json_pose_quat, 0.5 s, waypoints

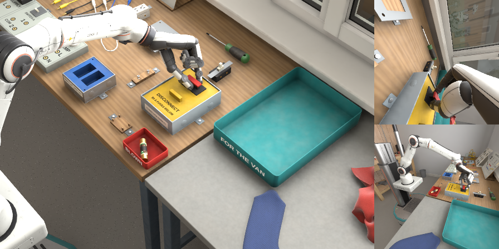R 780 -63 75, -2 -67 -74, 99 -11 7, 5, tips 19 46 177, 22 82 179, 10 64 89, -15 61 80, -31 60 72. Base. Camera -127 -1044 1394, 44 49 -75, 75 -67 0
{"arm": {"position": [0.780, -0.063, 0.075], "rotation": [0.263, 0.704, 0.613, -0.243], "gripper": 0.005, "thumb": [0.019, 0.046, 0.177], "index": [0.022, 0.082, 0.179], "middle": [0.010, 0.064, 0.089], "ring": [-0.015, 0.061, 0.080], "little": [-0.031, 0.060, 0.072]}, "base": [0.000, 0.000, 0.000]}

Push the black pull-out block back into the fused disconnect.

{"arm": {"position": [0.779, -0.063, 0.079], "rotation": [0.255, 0.703, 0.616, -0.247], "gripper": 0.000, "thumb": [0.028, 0.096, 0.153], "index": [0.032, 0.035, 0.153], "middle": [0.009, 0.064, 0.090]}}
